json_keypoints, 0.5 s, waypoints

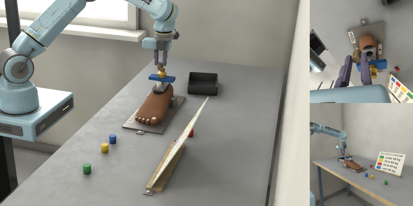R 591 167 147, 0 1 -100, 100 0 0, 20. Camera 1025 -1304 667, -27 87 -41, 95 31 2
{"arm": {"points": [591.3, 166.3, 267.1, 571.2, 166.9, 147.0, 611.7, 167.0, 147.1]}}

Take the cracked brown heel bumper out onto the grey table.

{"arm": {"points": [529.1, 244.8, 193.2, 512.6, 245.2, 73.2, 545.3, 245.4, 73.2]}}
